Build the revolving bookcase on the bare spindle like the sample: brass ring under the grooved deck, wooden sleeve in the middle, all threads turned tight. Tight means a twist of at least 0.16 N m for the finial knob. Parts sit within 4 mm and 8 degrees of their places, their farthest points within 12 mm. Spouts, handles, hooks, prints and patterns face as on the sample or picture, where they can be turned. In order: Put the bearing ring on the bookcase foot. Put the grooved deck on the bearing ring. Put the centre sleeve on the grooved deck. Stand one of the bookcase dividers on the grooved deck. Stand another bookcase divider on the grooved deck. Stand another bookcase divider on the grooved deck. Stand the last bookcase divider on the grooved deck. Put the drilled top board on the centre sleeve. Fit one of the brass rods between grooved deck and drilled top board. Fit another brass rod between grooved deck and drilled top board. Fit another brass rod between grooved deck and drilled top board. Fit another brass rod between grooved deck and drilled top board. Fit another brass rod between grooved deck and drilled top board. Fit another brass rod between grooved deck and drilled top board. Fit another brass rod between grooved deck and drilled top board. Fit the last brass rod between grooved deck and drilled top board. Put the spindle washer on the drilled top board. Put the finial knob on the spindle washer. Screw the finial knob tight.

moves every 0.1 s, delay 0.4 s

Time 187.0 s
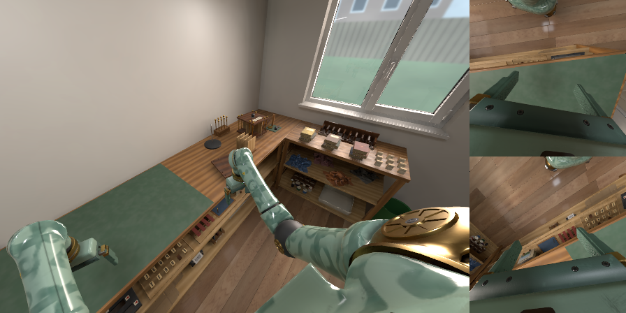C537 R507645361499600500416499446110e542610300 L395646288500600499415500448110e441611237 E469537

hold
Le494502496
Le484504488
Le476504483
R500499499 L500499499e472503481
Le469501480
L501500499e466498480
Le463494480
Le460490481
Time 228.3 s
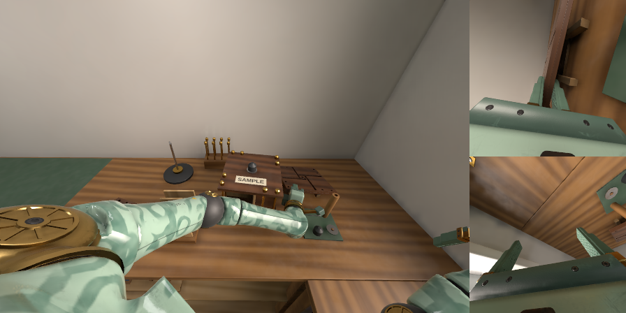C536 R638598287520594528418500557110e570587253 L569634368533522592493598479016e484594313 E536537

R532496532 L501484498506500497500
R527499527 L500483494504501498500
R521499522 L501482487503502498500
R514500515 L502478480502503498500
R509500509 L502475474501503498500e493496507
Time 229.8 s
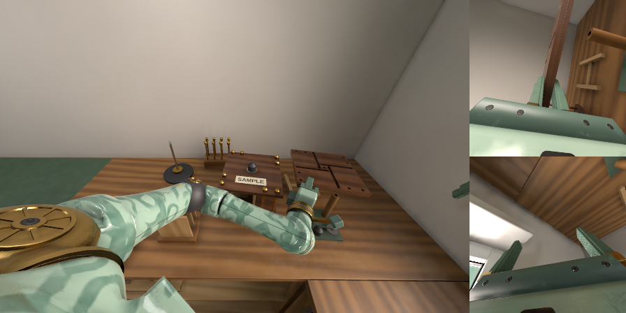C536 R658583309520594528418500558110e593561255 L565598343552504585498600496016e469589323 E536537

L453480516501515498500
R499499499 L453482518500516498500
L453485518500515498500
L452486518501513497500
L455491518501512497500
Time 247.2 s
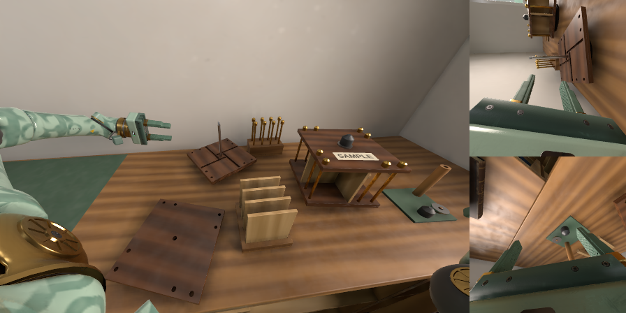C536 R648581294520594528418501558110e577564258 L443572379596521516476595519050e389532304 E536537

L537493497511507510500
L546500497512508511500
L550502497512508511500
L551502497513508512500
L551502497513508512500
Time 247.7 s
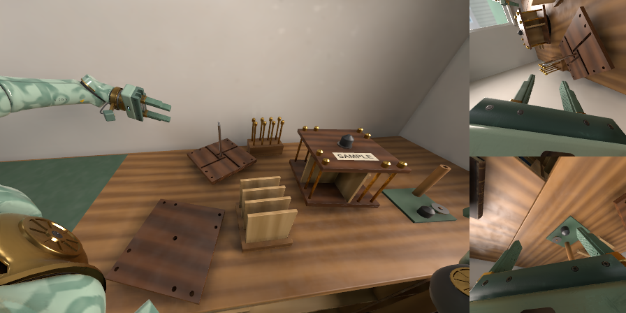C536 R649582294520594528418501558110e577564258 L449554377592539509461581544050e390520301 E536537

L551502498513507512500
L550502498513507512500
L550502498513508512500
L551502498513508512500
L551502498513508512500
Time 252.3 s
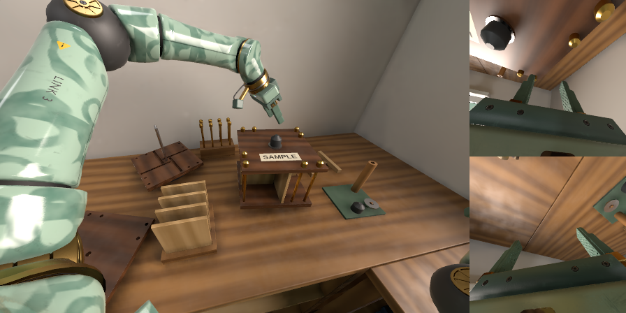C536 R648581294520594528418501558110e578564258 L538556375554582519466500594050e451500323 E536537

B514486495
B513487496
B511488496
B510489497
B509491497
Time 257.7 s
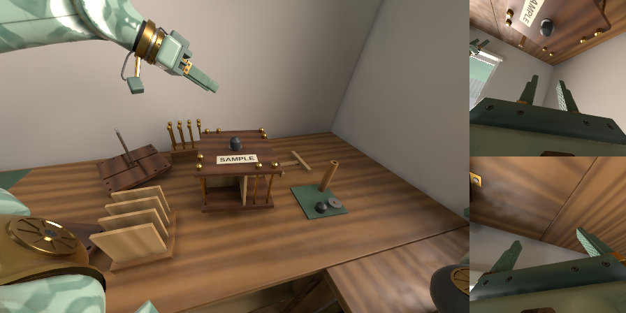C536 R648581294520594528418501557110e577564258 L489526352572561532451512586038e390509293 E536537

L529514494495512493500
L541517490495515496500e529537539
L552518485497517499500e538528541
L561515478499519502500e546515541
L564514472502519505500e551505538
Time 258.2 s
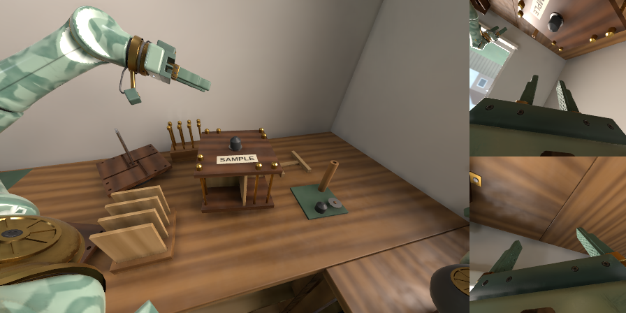C536 R648581294520594528418501558110e577564258 L487527354587544520465529589038e387534302 E536537

L563512466505519507500e553495533
L558511462507519509500e552485527
L552511461509518510500e553480522
L545511463511515511500e548475515
L537511466513513512500e543471509
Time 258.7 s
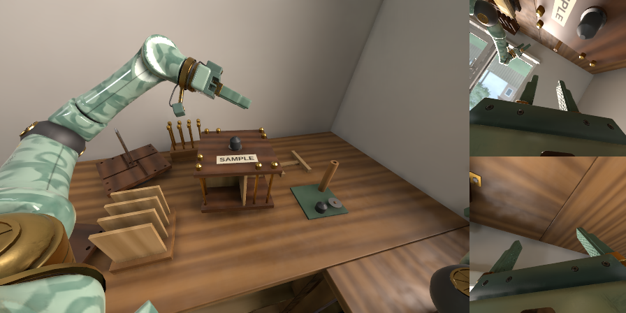C536 R648581294520594528418501558110e577564258 L515536345589545490494534594038e408546323 E536537

L530509470513511511500e538469504
L523510476513509511500e534473501
L518509482512507509500e529474498
L513507486510505508500e522479497
L509505489508504506500e517482496
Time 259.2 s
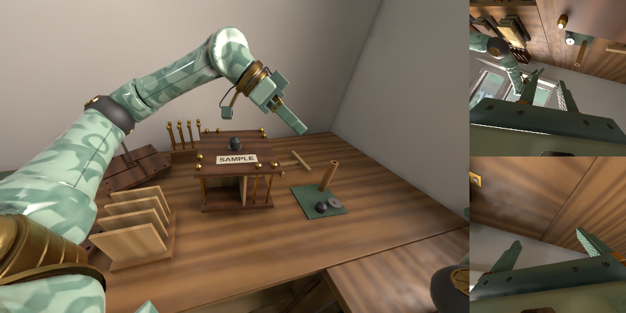C536 R648581294520594528418501558110e577564258 L541542326573564474518518597038e435535334 E536537

L505504493506502504500
L503501496504501502500
hold
hold
L499499500500500500500
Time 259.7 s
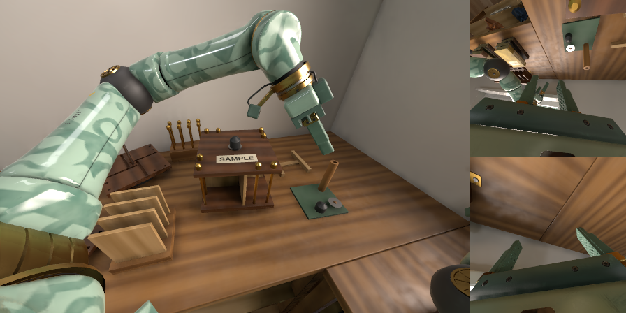C536 R648581294520594528418501558110e577564258 L550547316558579480528503596038e449522333 E536537

hold
L500500500
L503502503
L508504507
L516507516
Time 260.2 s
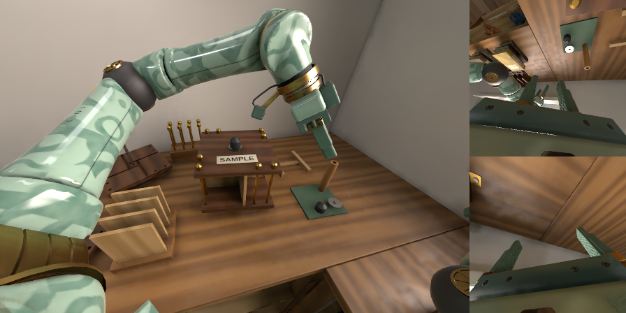C536 R648581294520594528418501558110e577564258 L552547316556581482529500596038e451521332 E536537

L525511524
L532515530
L535518533
L536519535
L536520535
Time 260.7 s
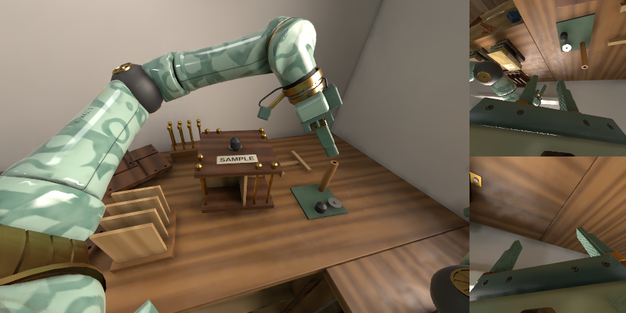C536 R648581294520594528418501558110e577564258 L556550321556581482530501596038e454522333 E536537

L534523533
L530527529
L520530519
L510529510
L502522504
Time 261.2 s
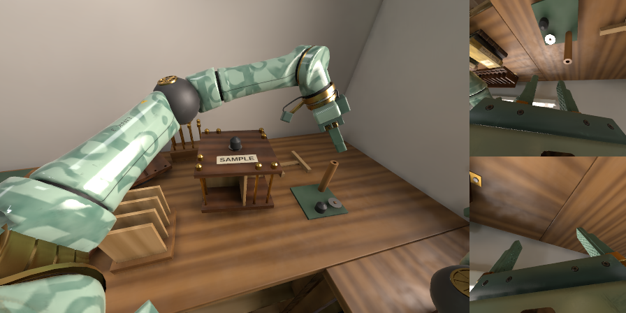C536 R648581294520594528418501558110e577564258 L575560338555581481530501595038e473527331 E536537

L500514501
L500506499501500500500
L500501499
hold
hold
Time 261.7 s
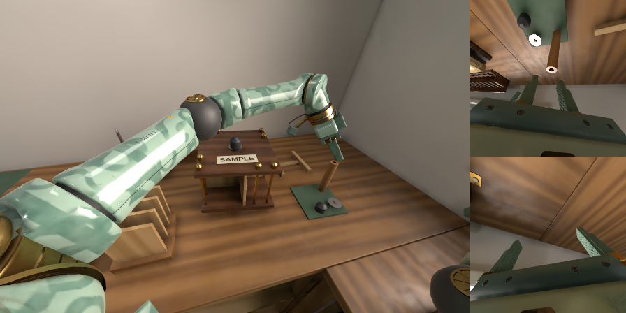C536 R648581294520594528418501558110e577564258 L582574345556581482530501595038e484535328 E536537

hold
L501503500500499500500
L502508501
L503512501
L504514501501499500500
L504516499
L503516499
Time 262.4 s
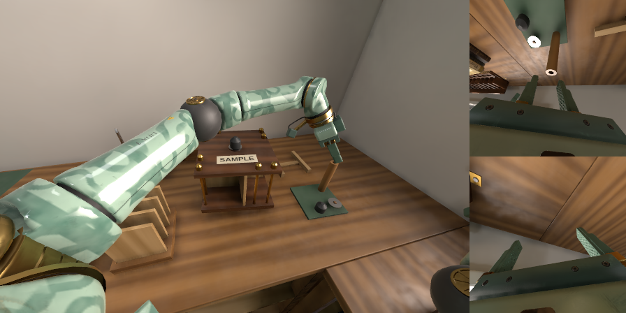C536 R648581294520594528418501558110e577564258 L582575345556581483529500596038e484536328 E536537

L502513499
L501509499
L500504499
hold
L500500500
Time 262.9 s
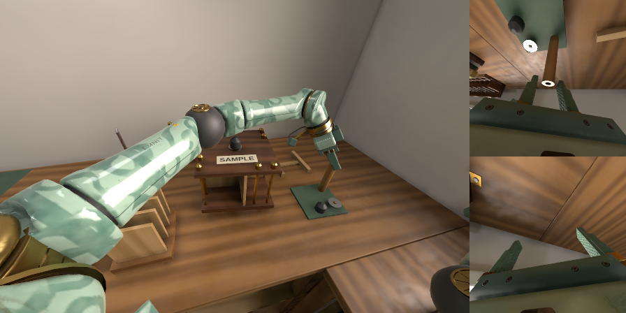C536 R648581294520594528418501558110e577564258 L584583346556581484528500596038e486541327 E536537

L500500500500500500462
hold
hold
hold
hold
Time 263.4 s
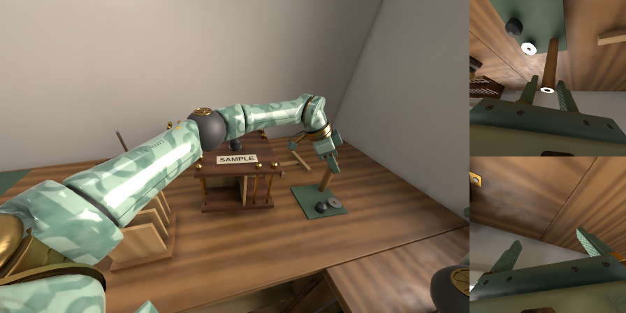C536 R648581294520594528418501558110e577564258 L584586346556581484528500596038e486542327 E536537

hold
L499492499
L499484499
L499475499
L499468499
L499459498
L498450497500499500500
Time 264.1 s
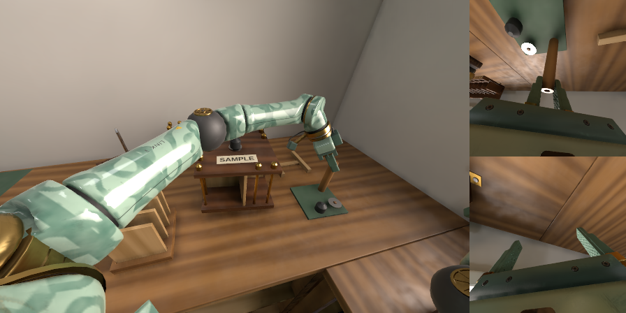C536 R648581294520594528418501558110e577564258 L584585346556581484528500596022e486542327 E536537

L496444496500497500500
L494442496500497500500
L492443498500497500500
L490444499500497500500
L485447502500496499500
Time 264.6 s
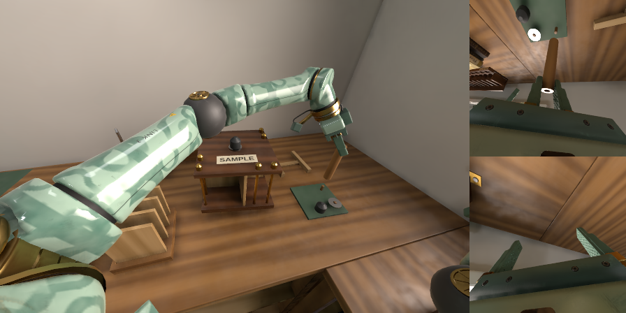C536 R648581294520594528418501558110e577564258 L584567345556582484528500596022e487532326 E536537

L480452506500496499500
L472459511500497500500
L465465514500497500500
L457473518500497500500
L452479521500497500500
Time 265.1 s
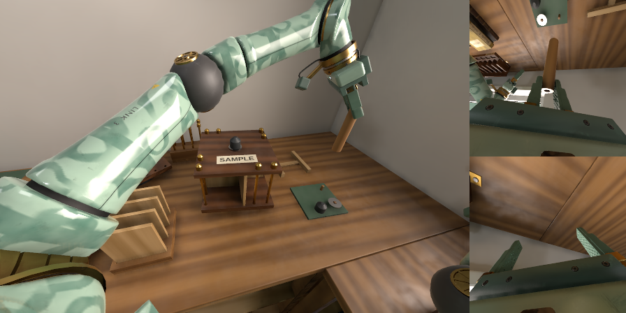C536 R648581294520594528418501558110e577564258 L579538345557581488521500598022e486516322 E536537

L449485523500496500500
L449490523500496501500
L448494523500496501500
L448497524499497500500
L447498524500497500500
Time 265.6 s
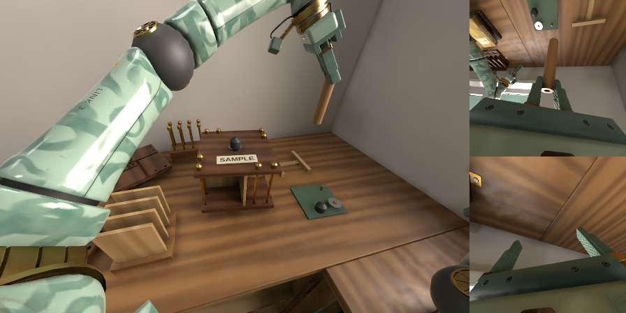C536 R648581294520594528418500558110e577564258 L560521353558581492515499599022e472508324 E536537

L448499524500496500500
L448499524500496500500
L448499524500496501500
L449499524500497501500
L452500522500497500500
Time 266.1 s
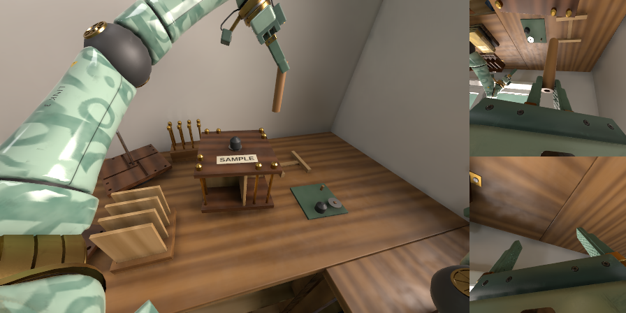C536 R648581294520594528418501558110e577564258 L533518366558581495509500600022e452508327 E536537

L458499519
L466499515
L477499510500499501500
L486500505
L493499502
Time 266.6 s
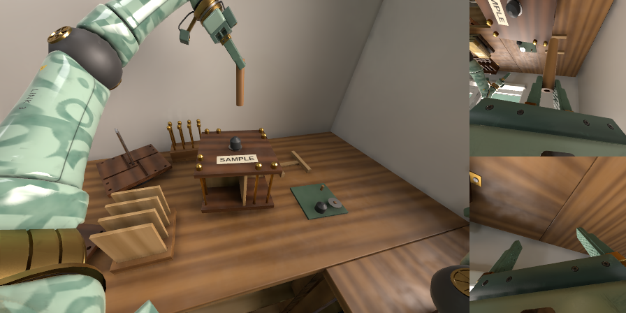C536 R648581294520594528418500558110e577564258 L506518379559581499502500600022e439509327 E536537

hold
hold
hold
B498502502
B494507507
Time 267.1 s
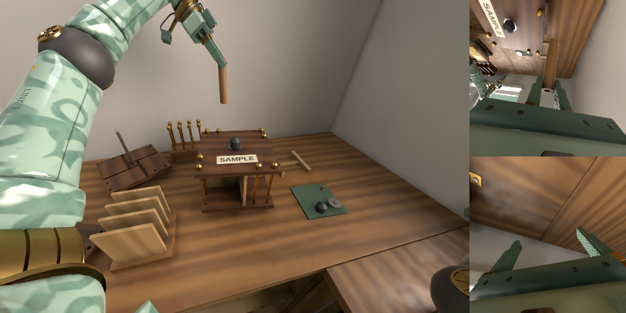C536 R648581294520594528418501558110e577564258 L495518384558581500501500600022e437509326 E536537

B487515514
B480523521
B474529527
B469533532
B466536535
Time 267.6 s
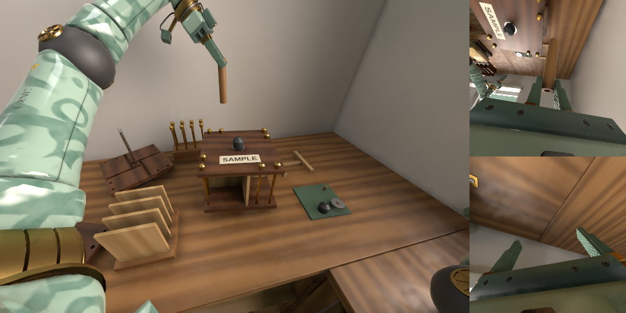C536 R648582294520594528418500558110e578564257 L495518384558582500501500600022e438509327 E536537

B465538536
B466538536
B467536534
B471532530
L501499498 B476526525
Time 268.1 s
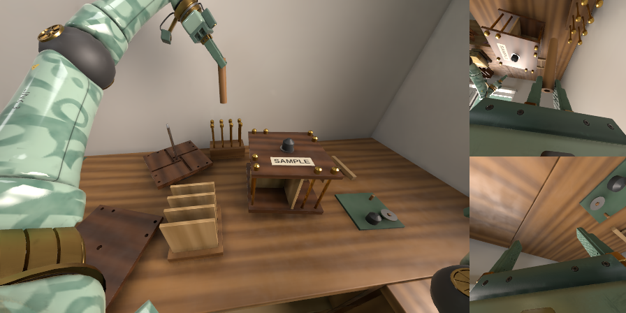C536 R648581294520594528418500558110e577564258 L495518384558581500501500600022e437509326 E536537

B482520519
B489512512
hold
hold
hold
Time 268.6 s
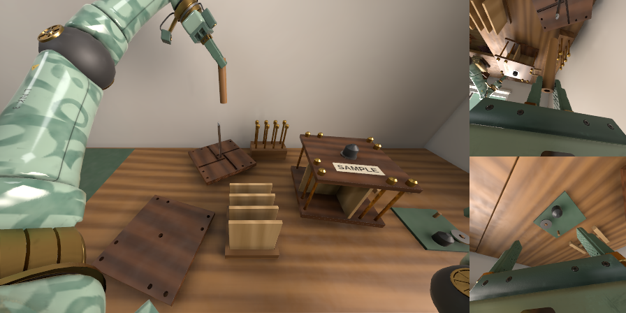C536 R649581294520594528418501558110e580564257 L495518384558581500501500600022e440509327 E536537

hold
hold
hold
hold
L503500497
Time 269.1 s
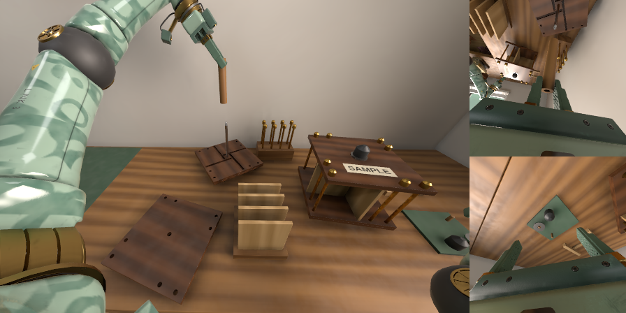C536 R648582294520594528418501558110e577564258 L495518384558581500501500600022e437509326 E536537

L505503496
L504513496
L502524498500501500500
L500528499
L499526499
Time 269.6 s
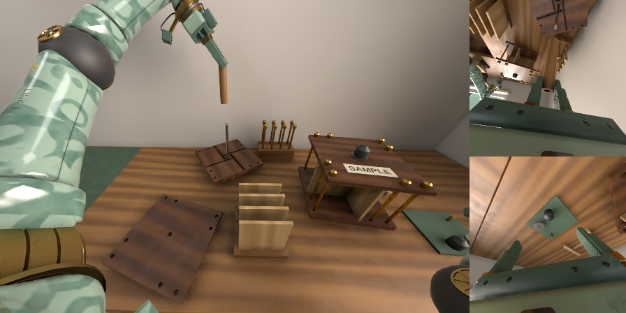C536 R648581294520594528418501558110e577564258 L496518383558581500501500600022e437509326 E536537

L499518499
L500511499
L500505499
hold
hold
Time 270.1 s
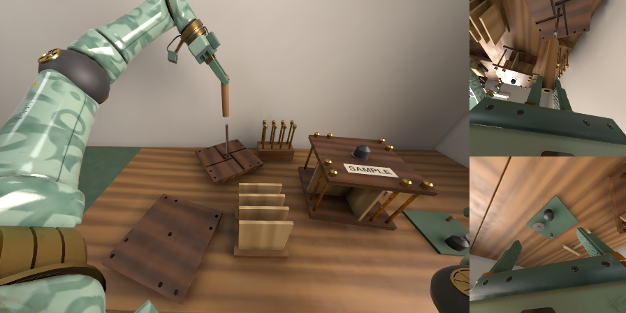C536 R648581294520594528418501558110e577564258 L497531383558581499501500600022e430516328 E536537

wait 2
L500502499501501500500
L501505499
L500507499
L500507500
L500507499
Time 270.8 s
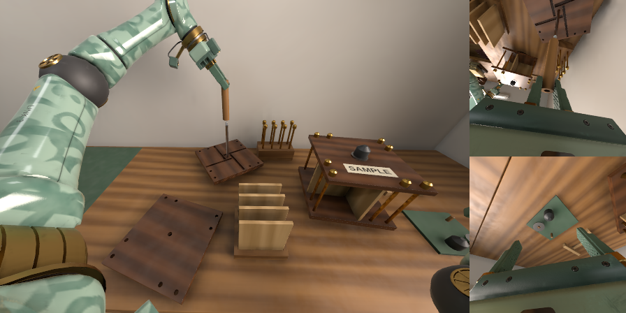C536 R648581294520594528418501558110e577564258 L497533383558581499501500600022e428518328 E536537

L500505499
hold
L499500499
hold
hold
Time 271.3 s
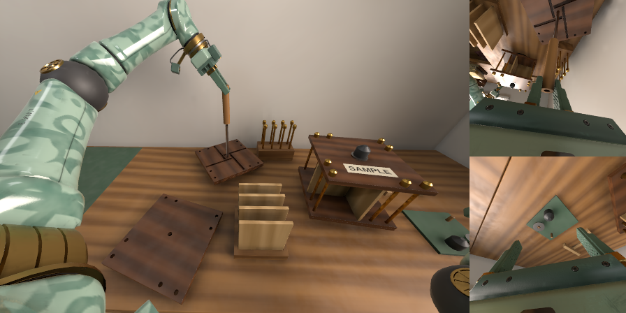C536 R648581294520594528418501558110e577564258 L497537383558581499502499600022e427520328 E536537

L500504500
L500509499
L500517499
L500524499
L500531500
L499535500
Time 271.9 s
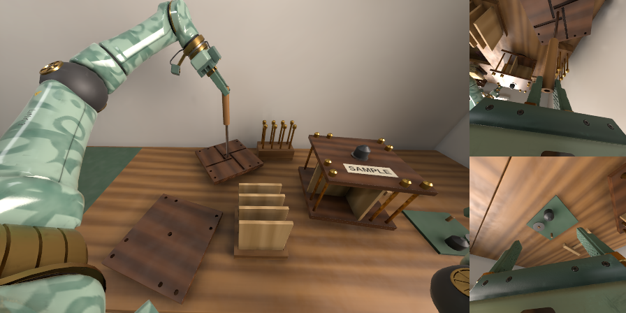C536 R648581294520594528418501558110e577564258 L497537383558581499502499600022e426521328 E536537

L499536499
L499536499
L500536499
L500535499
L500530500
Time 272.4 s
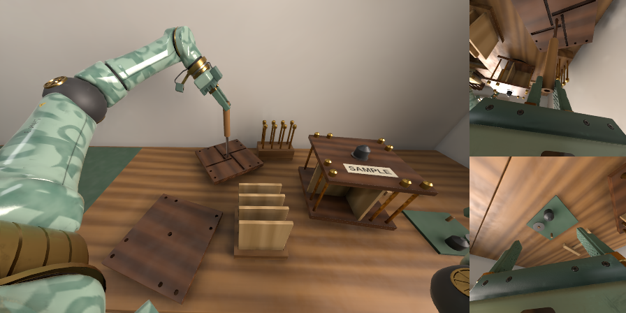C536 R648581294520594528418501558110e577564258 L497552383558582499502499600022e422528329 E536537

L499524499
L499516499
L500509499500500500516
hold
L500500500
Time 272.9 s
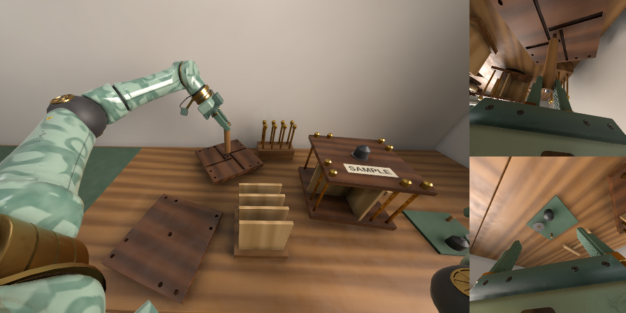C536 R648581294520594528418501558110e577564258 L497570383558581499502499600022e419536328 E536537

hold
hold
hold
hold
hold
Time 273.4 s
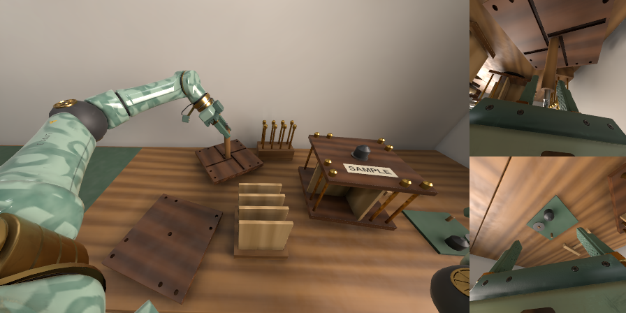C536 R648581294520594528418501558110e577564258 L497575383558581499502499600038e418538328 E536537

hold
hold
hold
hold
L497494499
L493487499
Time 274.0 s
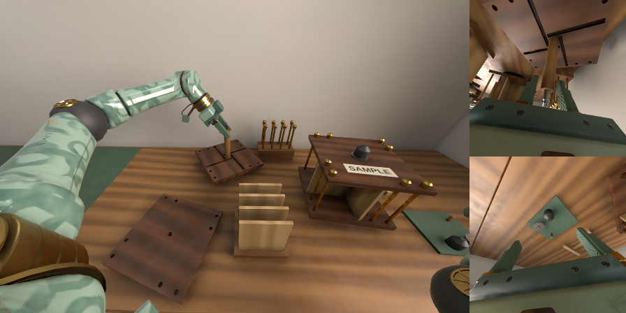C536 R648581294520594528418501558110e577564258 L497575383558581499502499600038e418538328 E536537

L487476499
L484468499501501500500
L484467496502504500500e495485496
L487471492502508500485
L494478485504512500500
L501487478505516501500
L505492476505518501500
